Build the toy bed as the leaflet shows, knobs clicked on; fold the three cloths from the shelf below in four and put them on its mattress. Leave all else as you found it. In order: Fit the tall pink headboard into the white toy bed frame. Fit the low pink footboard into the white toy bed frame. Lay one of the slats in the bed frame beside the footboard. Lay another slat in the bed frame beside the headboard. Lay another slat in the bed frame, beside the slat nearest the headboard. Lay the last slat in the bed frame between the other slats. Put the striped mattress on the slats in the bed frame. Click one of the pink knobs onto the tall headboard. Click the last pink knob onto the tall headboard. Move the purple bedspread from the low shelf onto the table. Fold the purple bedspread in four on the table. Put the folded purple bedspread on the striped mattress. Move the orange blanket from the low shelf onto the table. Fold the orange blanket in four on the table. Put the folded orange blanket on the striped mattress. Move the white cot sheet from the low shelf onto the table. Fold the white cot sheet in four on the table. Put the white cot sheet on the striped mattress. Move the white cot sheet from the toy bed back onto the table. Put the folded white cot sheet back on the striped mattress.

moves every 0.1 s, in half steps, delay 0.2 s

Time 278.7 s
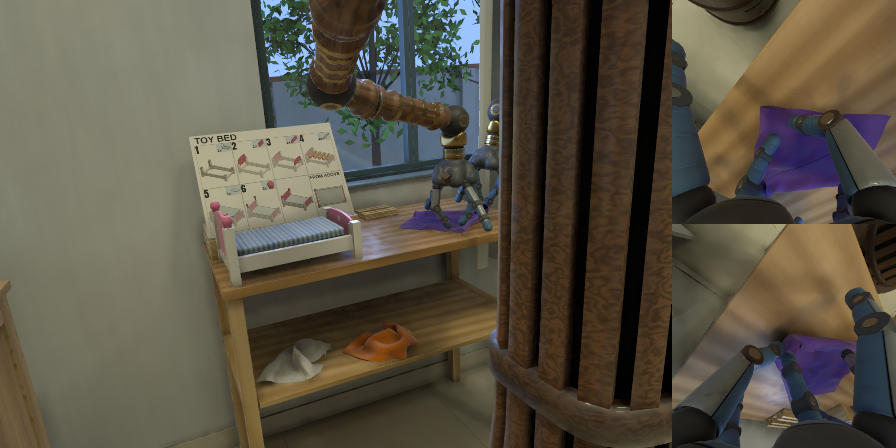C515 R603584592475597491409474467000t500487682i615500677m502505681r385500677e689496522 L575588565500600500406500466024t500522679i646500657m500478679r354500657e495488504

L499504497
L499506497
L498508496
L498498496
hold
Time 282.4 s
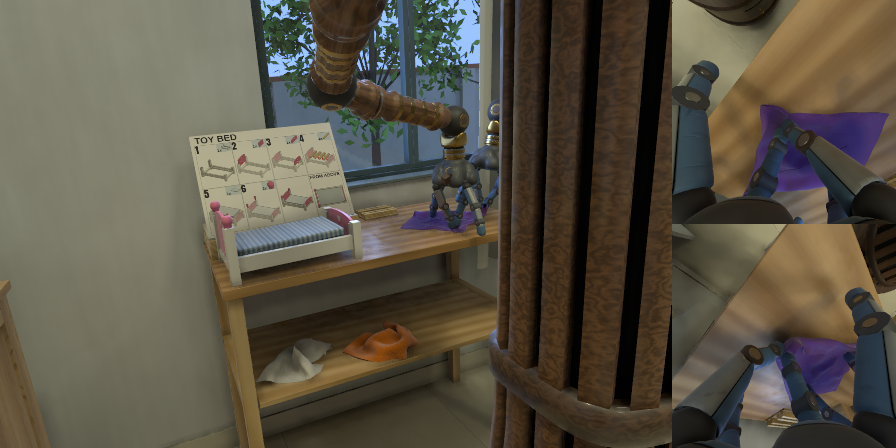C515 R603584592475597491409474467000t500487682i615500677m502505681r385500677e689496522 L575588565500600500406500466000t500509683i619500675m500496681r383500677e496489504

R499492497 L496496495
R499486494501500498500 L494490494
R498482492502500497500 L493480496t500470482
R499476490500500496500 L492472497
R500470488502500494500 L492466495
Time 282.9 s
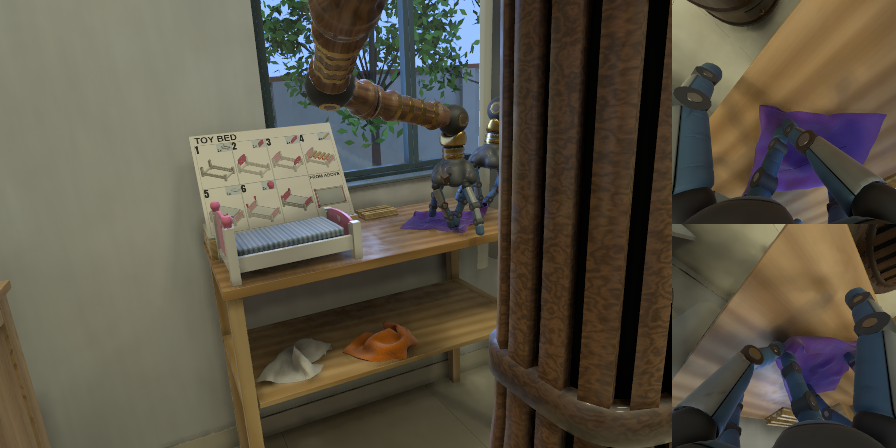C515 R603583592476597492409474467000t500487682i615500677m502505681r385500677e690495522 L575587565500600500406500466000t500509683i616500676m500497681r384500677e495489504

R499466487502500494500 L490462494
R499464487502500494500 L487458494t500495497i505500498m500499500r494500498
R500464486502500494500 L486460496t500497496i516500492m500498498r484500492e486478503
R498464485503500495500 L487460494499500497500t500497496i521500488m500497498r480500488e481482500
R498466485 L484460495502500494500i518500488r482500488e471484498
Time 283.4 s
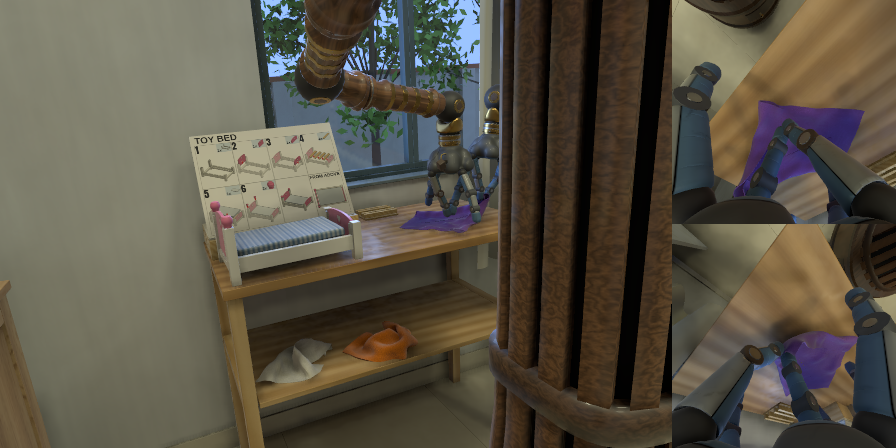C515 R603574589481598493408480467000t500487682i615500677m502505681r385500677e691491523 L572577564500600500406500466000t500510683i619500675m500496681r380500675e489485504

R499466483e504482505 L483462494504500490500i512500491r487500490
R497468482 L483462494505500489500t500497498i507500494m500504498r492500494
R497468482 L482460495503500488500t500496498i503500498m500505497r497500498
R499468480 L483462496503500488500i500500501r500500501
R499470483 L486468496502500489500i498500502m500505497r503500502
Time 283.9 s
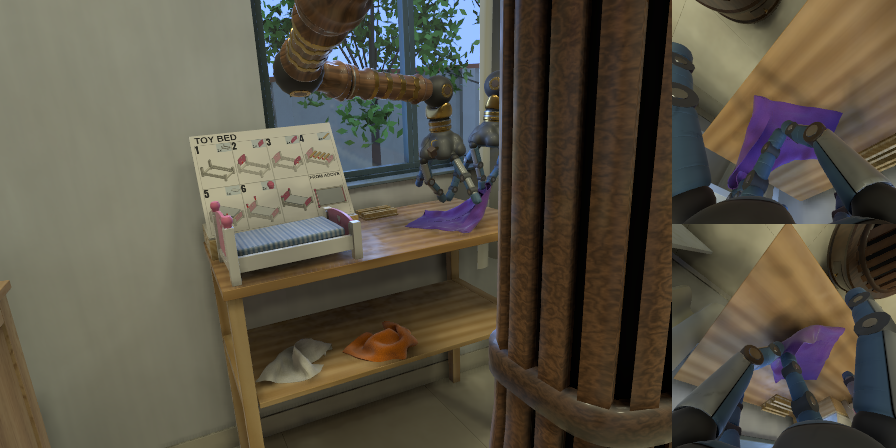C515 R603566585483598495407482467000t500487682i615500677m502505681r385500677e695485522 L568567563507600503406508466000t500508680i642500661m500491680r357500660e479480503

R500476486 L487474494503500492500t500497498i499500501r502500501
R499482490 L490480496502500494500i499500501
R500488493 L492484497500500496500i500499500
R499492494 Li499500500m500506497r495500496
L497496498t500497498i499500501r496500497
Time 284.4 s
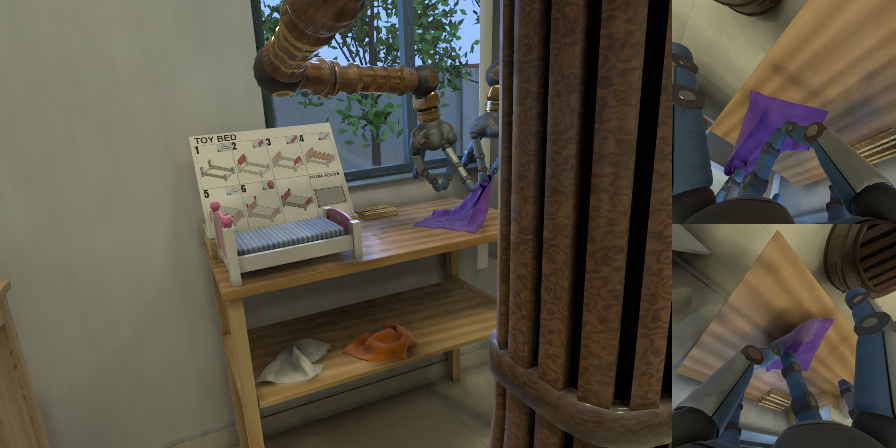C515 R603559582483598495407482467000t500487682i615500677m502505681r385500677e697483521 L565559563515599506407516467000t500508679i642500662m500492680r364500666e469480499

Li499500501
Lr498500499
Lm500505497
Li499500500r501500500
R497496498 L498498496501498498500i499500501r503500502
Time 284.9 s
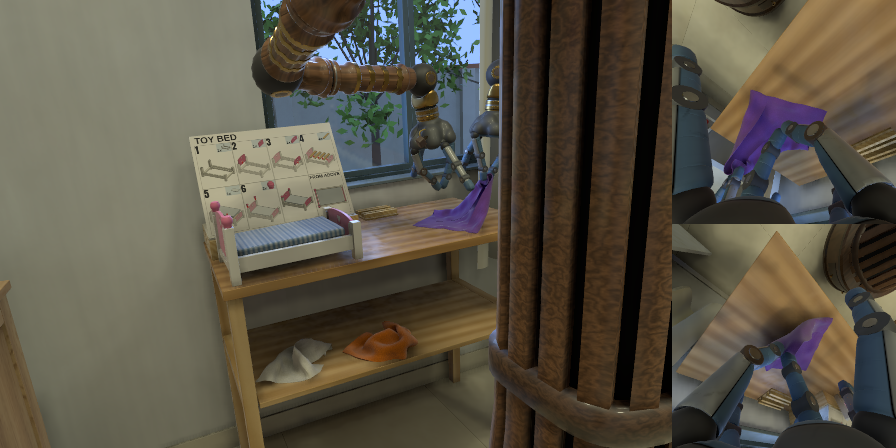C515 R603559582483598494407482467000t500487682i615500677m502505681r385500677e697482521 L565559563516599505407517467000t500508679i639500664m500492680r361500664e468479499

R497492498 L496498495501496498500t500497498i499500501m500505497r505500504
R494484498 L492496495499494497500i497500502r506500504
R492478497 L487494494498490496500i499500500r504500503
R489474498 L484494495499486494500m500504497
R487470499e489480517 L483494494497484493500t500497498i497500502r501500500e481506488
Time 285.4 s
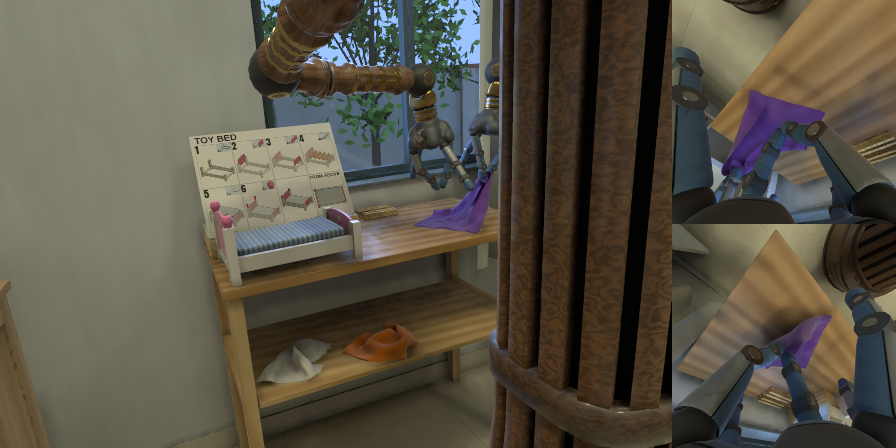C515 R602557582483598495407482467000t500487682i615500677m502505681r385500677e697482522 L564558562517598506409518463000t500508679i636500666m500492679r367500668e467480498

R485466498 L479492492497482493500i495500503e479502489
R487464499 L480492490497482493500
R485464498 L479492492497482493500t500498498
R485464498 L479492492495484492500
R487464499 L479492492495482492500
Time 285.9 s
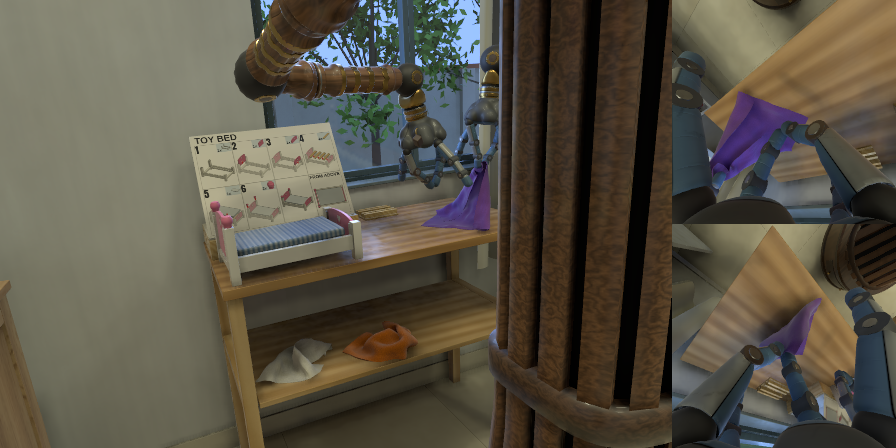C515 R599549582483598495407482467000t500487682i615500677m502505681r385500677e696477524 L559557561522597507417522448000t500508679i632500668m500492679r369500668e460481494

R487466499 L479492492497482493500
R485466498 L479492492497482493500
R484464499 L479492492497482493500
R486464500 L479492492497482493500
R487464499e486478515 L480492490497482493500m500503498e481506485
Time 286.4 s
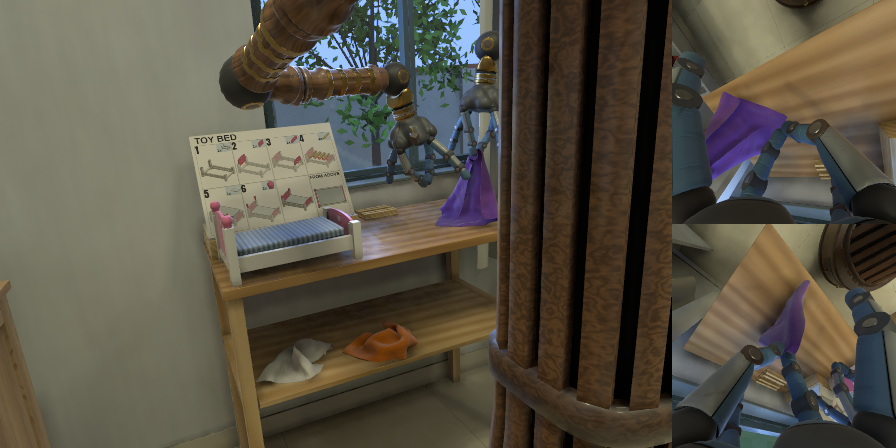C515 R595539582483598495407482467000t500487682i615500677m502505681r385500677e694473527 L554555559527596508429525434000t500508678i631500668m500492678r369500668e453484489

R488464497e489476514 L479492492497482493500e479504484
R489464498 L479492492495484492500t500498499
R489464498 L479492492495482492500
R491464499501500503500 L479492492497482493500
R493464500500500504500 L479494492497482493500
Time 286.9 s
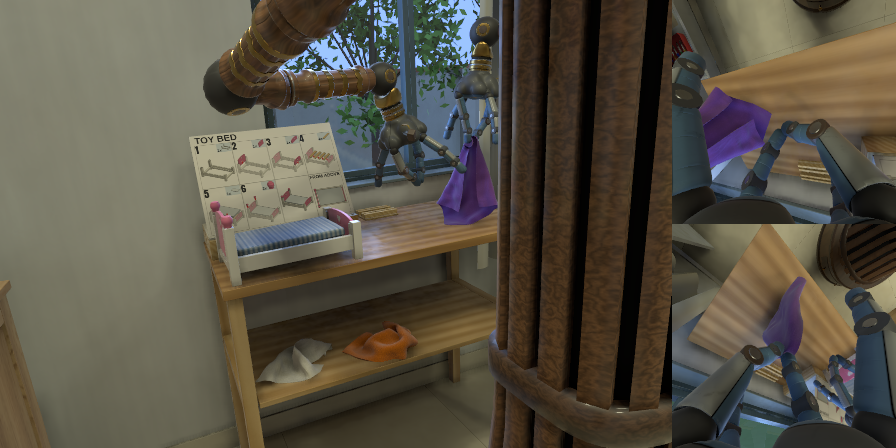C515 R592530582483598495407482467000t500487682i615500677m502505681r385500677e692467530 L548553558532594509443527422000t500508678i631500668m500492678r369500668e447487484

R494464498500500504500 L482494491497482493500
R494464498501500506500 L481492493497484493500
R494464498500502507500e503488499 L481492493498486492500
R497462498500502507500 L483492494500490488500
R497462498501500506500 L484492495504496483500
